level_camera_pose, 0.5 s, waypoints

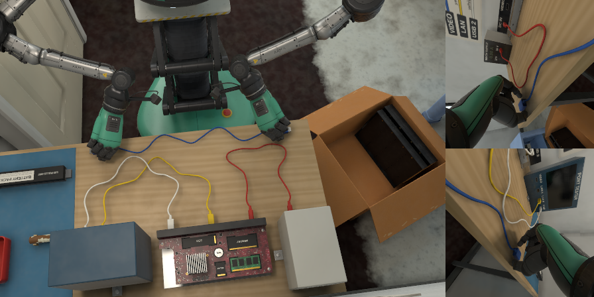R -332 991 402, -58 80 -12, 13 -5 -99, 19, tips 12 23 124, 15 71 125, 6 44 74, -10 40 66, -21 39 60. L 163 991 464, 59 80 2, -12 6 99, 18, tips 13 -23 124, 16 -70 125, 6 -43 74, -10 -40 66, -22 -40 59. Base. Camera 1004, 0 93 38, 100 0 0
R417748351442580488513495401019t500500500i500500500m500500500r500500500l500500500 L541748366559580502488506599018t500500500i500500500m500500500r500500500l500500500 B500500500

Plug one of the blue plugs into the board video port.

R417748350442580489512495401010t502507500i500492500 L541748366559581501489506599009t502494500i500508500m501500499
